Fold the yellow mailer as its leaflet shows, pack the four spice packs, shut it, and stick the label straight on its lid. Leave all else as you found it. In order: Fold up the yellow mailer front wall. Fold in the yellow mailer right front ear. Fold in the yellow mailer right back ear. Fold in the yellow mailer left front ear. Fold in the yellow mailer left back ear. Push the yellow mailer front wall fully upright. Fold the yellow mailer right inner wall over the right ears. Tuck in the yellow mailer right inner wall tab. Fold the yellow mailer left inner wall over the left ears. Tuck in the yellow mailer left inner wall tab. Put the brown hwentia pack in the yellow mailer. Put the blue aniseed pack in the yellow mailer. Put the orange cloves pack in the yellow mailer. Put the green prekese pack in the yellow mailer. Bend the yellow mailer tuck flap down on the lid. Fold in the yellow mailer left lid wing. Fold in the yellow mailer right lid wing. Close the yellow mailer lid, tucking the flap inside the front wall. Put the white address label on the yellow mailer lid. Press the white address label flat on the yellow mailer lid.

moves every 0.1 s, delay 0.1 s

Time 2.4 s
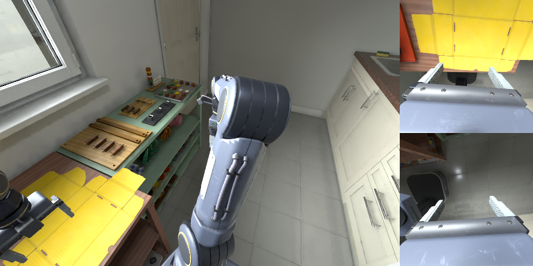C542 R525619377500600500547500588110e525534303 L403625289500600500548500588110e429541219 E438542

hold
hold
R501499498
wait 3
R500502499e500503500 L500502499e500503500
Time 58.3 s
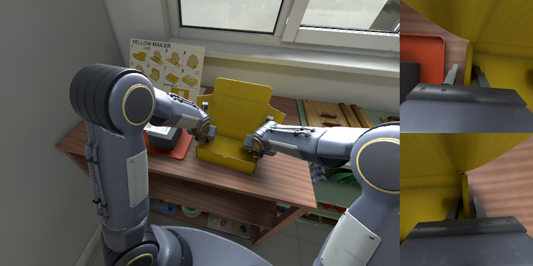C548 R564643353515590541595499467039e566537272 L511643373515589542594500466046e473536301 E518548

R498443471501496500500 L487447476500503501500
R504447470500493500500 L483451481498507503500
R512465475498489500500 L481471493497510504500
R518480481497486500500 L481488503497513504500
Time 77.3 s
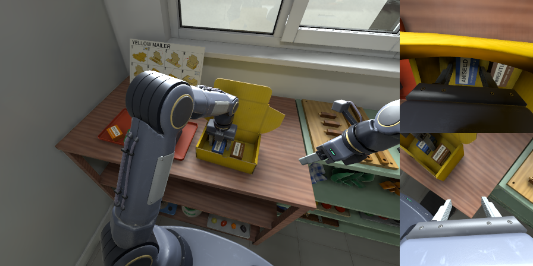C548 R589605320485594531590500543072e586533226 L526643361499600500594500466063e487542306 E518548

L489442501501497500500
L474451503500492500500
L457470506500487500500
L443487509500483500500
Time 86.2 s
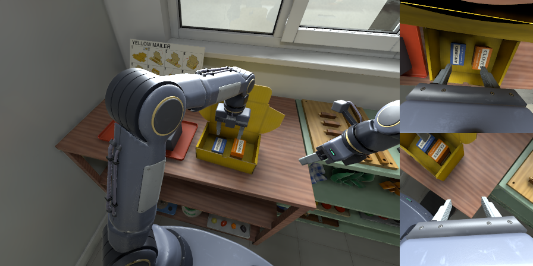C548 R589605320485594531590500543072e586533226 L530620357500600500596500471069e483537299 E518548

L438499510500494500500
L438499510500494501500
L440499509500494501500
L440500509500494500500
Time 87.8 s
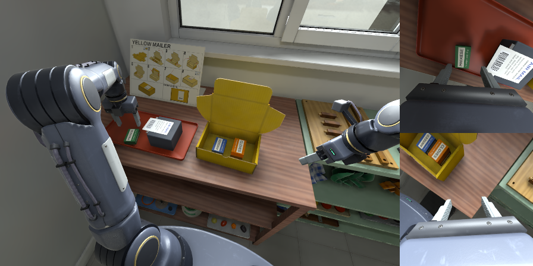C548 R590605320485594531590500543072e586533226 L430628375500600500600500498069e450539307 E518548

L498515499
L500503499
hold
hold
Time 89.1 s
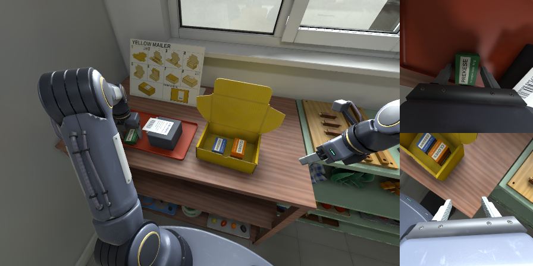C548 R590605320485594531590500543072e586533226 L428644375499600500600501498069e450543312 E518548

hold
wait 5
L500499499500500500476
hold
hold
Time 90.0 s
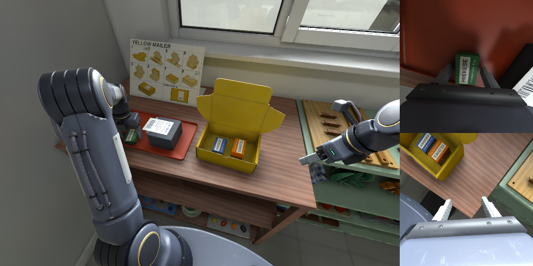C548 R590605320485594531590500543072e586533226 L428644375499600500600501497061e450543312 E518548

hold
hold
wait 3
L500473500
L502448499
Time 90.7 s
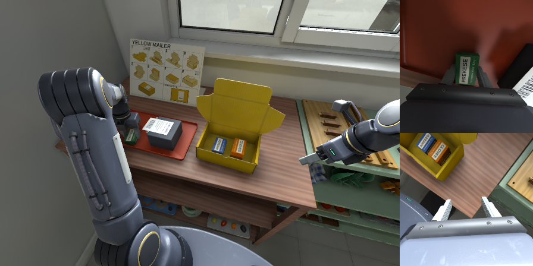C548 R590605320485594531590500543072e586533226 L428643375499600500600501497048e450542310 E518548

L511440497
L523446495
L541466493
L555484492
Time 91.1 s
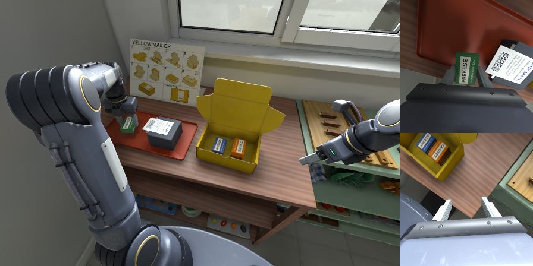C548 R590605320485594531590500543072e586533226 L433621375499600500600501497048e449537302 E518548

L561496491500502500500e513493490
L562499491500504499500
L562500490500506499500
L562500491500507500500
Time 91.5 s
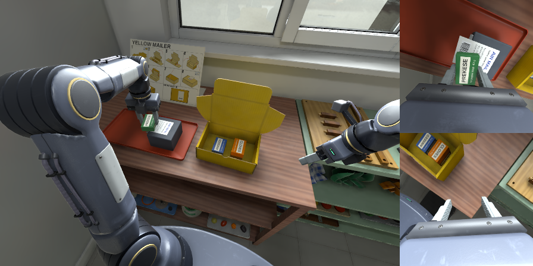C548 R590605320485594531590500543072e586533226 L458618371499600500600501494048e454534296 E518548

L563500491500508500500
L561499491500508500500
L562499490500508499500
L562499491500508499500
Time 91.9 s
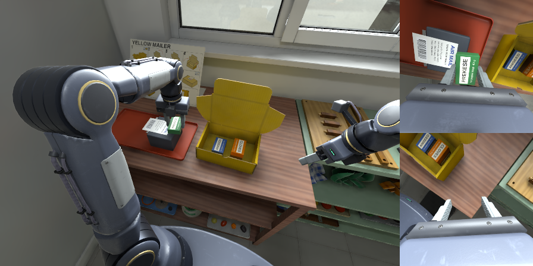C548 R590605320485594531590500543072e586533226 L485618367499600500599501483048e461534297 E518548

L563500491500508499500
L561501491500507500500e533506506
L559509491500507500500e536508507
L552520492500507500500e534510509
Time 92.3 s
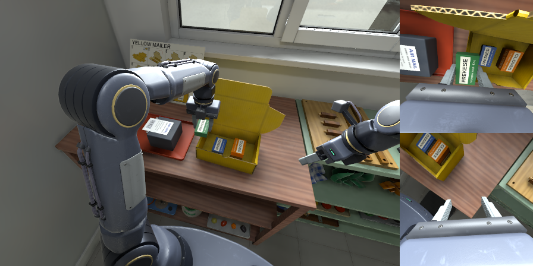C548 R590605320485594531590500543072e586533226 L515618363499600500596501471048e477536300 E518548

L530538495500504499500e526511512
L511550498
L500541500
L498520500
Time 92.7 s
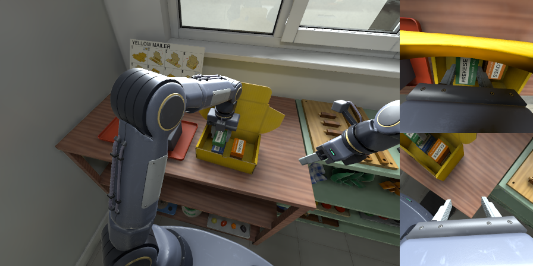C548 R589605320485594531590500543072e586533226 L526636361499600500594501466048e486541305 E518548

L499507499
hold
hold
R499499500500499500500
R497496503501498499500
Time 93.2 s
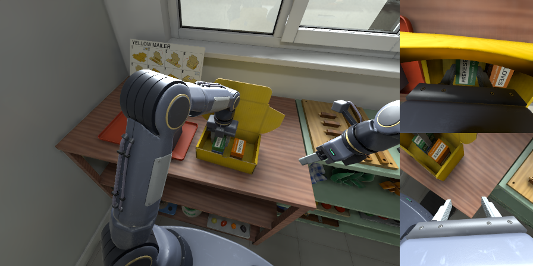C548 R589605320485594531590500543072e586533226 L526638361500600500594501466048e487541305 E518548

R494489510502494498500
R487479520503488497500
R479470529505482496500
R471462535507477496500e502501526
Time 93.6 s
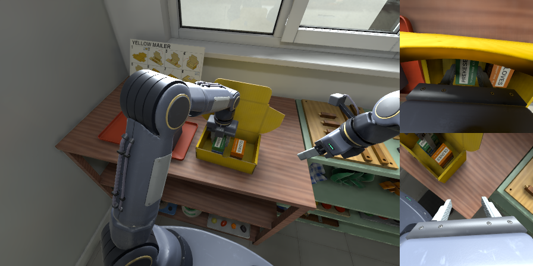C548 R586599327484593532584496554072e586532232 L526638361500600500594501466048e487541305 E518548

R465457537509474496500e503502529
R463457535509473497500e503503530
R460457531510473499500e503504530
R465462523509476500500e503505526
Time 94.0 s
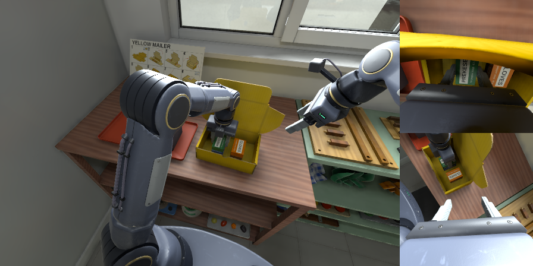C548 R573583341477591536561485578072e587533241 L526638361500600500594500466048e487541305 E518548

R471467517508480501500e503505522
R478475511507485502500e502504516
R488486505504492501500e502503509
R495494501
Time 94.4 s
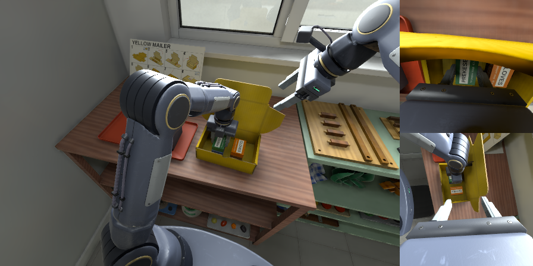C548 R560568349464586537534475591072e588535251 L526638361500600500594500466048e487541305 E518548

R499498500
hold
hold
L499501499500500500516
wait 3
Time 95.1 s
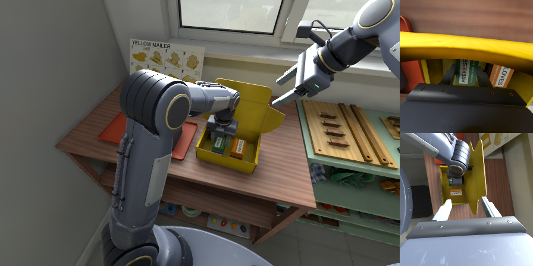C548 R560568350464586537533474591072e588535252 L526638361500600500594500466048e487541305 E518548

hold
L499499500
hold
L499497500
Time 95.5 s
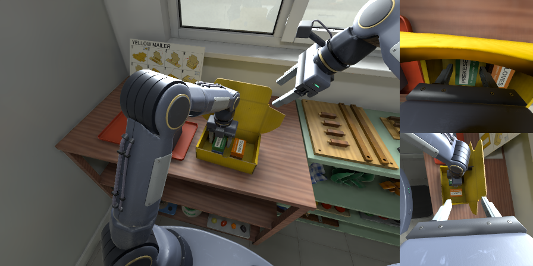C548 R560568349464586537533474591072e588535251 L526639361500600500594500466064e487541305 E518548

R499500500 L499492498
R499500506 L498471493
R499499512 L495451489500502500500
R499499514 L488445488501511497500
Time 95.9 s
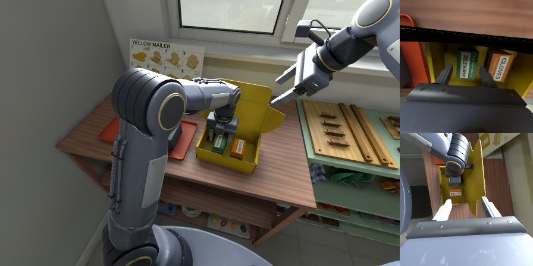C548 R560568352464586537533474591072e588536254 L525627359500600500594500465064e482538301 E518548

R498500514501500501500 L481452490502521495500
R498499515 L478464494502527494500
R499499516 L477474499503530493500
R500499515 L478480502503532492500
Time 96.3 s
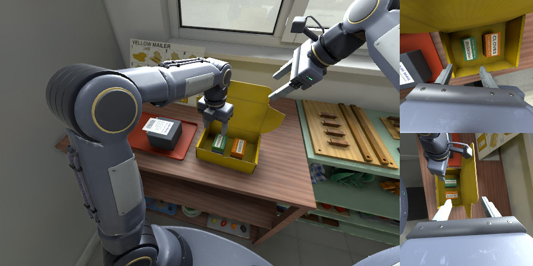C548 R560568358463585538533474591072e588537259 L518612356508600502578495438064e469533296 E518548

R500499514 L479481503502532493500
R500499514 L479482503502531493500
R499500515 L479482504503531492500
R499499515 L479481506503531492500
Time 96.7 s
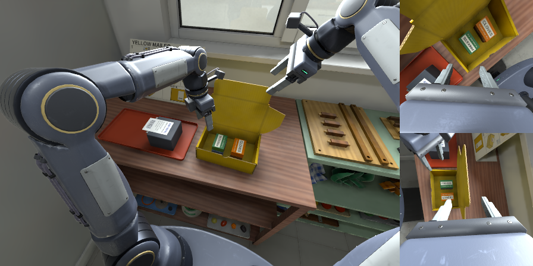C548 R560568365463585538533474591072e587540267 L509604358520598499541491409064e457533293 E518548

R499499514 L480480511503532493500
R500499514 L481478521503532493500
R500500514 L484478531503530493500
R500500514 L489479542502524494500
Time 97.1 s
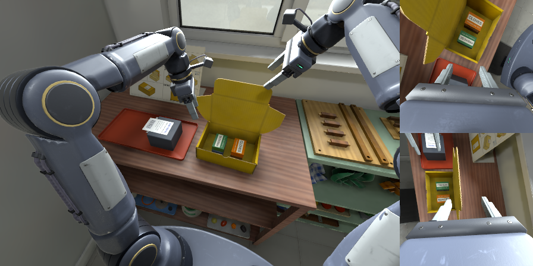C548 R560567372463585538533474591072e585543274 L501595365529595492494493400064e453534296 E518548

R500499513 L495482549501517496500
R500499513 L501494547501512497500
R500499513 L506508539501509498500
R500499508 L507512525501506499500
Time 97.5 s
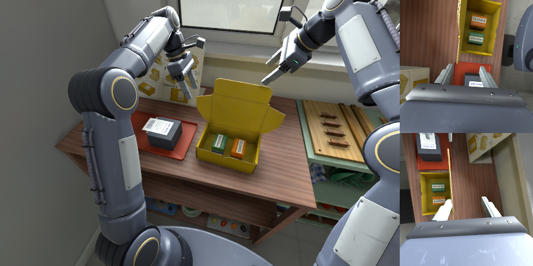C548 R560568379463585538533474591072e581549284 L500591387532594485468496405064e462547319 E518548

R500499503 L504507512
L502501503501501500500
hold
hold
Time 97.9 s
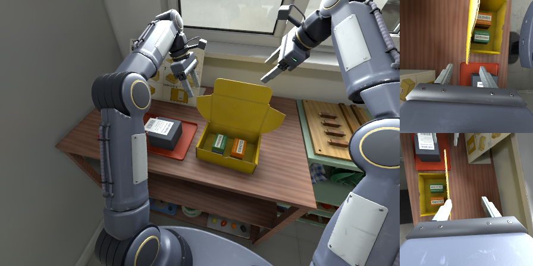C548 R560568380463585538533474591072e580550286 L501593390532594485466497406064e464550323 E518548

R500505498
R499511497
R497509492
R495505486
